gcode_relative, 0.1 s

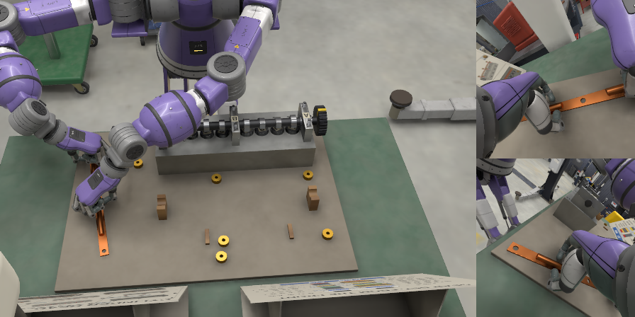R 396 -298 14, 0 0 -100, -5 100 0, 12, tips 17 28 107, 17 66 108, 6 43 75, -10 40 66. L 550 -268 15, 0 -1 -100, -47 89 -1, 13, tips 18 -27 107, 17 -66 108, 7 -44 75, -9 -41 65. Base. Camera 1259 5 1001, -65 7 -76, 9 100 1

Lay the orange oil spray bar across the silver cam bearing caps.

T1 G91 G1 X0.0 Y0.0 Z0.0 A0.0 B0.0 C0.0 S7.1
T1 M100 (index) 0.1 -1.2 0.1
T2 G91 G1 X0.0 Y0.0 Z0.0 A0.0 B0.0 C0.0 S7.4
